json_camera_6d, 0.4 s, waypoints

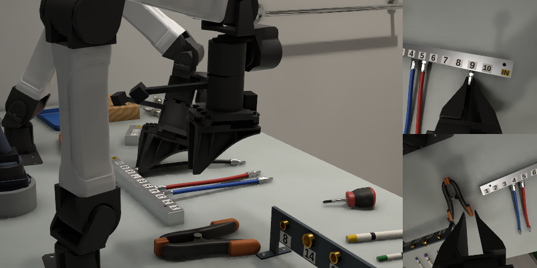R -10 48 1046, -4 96 29, -30 -29 91, 21. L -119 64 1319, -24 97 -10, -48 -3 88, 10. Camera 1278, 2 -95 -30
{"right": {"position": [-0.010, 0.048, 1.046], "rotation": [-0.952, 0.053, -0.301, -0.303, -0.290, 0.908], "gripper": 0.021}, "left": {"position": [-0.119, 0.064, 1.319], "rotation": [-0.846, -0.258, -0.467, -0.476, -0.029, 0.879], "gripper": 0.010}}

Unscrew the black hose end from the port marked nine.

{"right": {"position": [-0.010, 0.048, 1.047], "rotation": [-0.950, 0.051, -0.309, -0.310, -0.288, 0.906], "gripper": 0.021}, "left": {"position": [-0.119, 0.062, 1.317], "rotation": [-0.770, -0.210, -0.602, -0.470, -0.452, 0.759], "gripper": 0.025}}
